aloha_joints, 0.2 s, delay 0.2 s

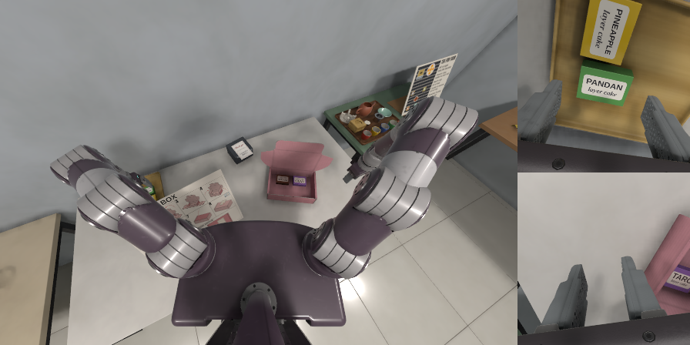R joints 37 32 23 98 6 25 -67, 380 -418 175, 5 2 -100, -42 91 -1, 38. L joints 54 51 34 60 8 29 -32, 363 584 89, 12 6 -99, -49 87 0, 84. Torso joints 788. Base. Head 0 60. Camera 9 0 867, 50 0 -87, 0 -100 0
[0.947, 0.889, 0.588, 1.044, 0.133, 0.500, -0.553, 0.89, 0.646, 0.565, 0.404, 1.716, 0.099, 0.428, -1.173, 0.40, 0.788, 0.000, 0.000, 0.000, 0.000, 1.046]

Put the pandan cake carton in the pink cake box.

[0.933, 1.112, 0.525, 0.879, 0.129, 0.506, -0.569, 0.89, 0.647, 0.565, 0.404, 1.716, 0.100, 0.428, -1.176, 0.40, 0.788, 0.000, 0.000, 0.000, 0.001, 1.046]
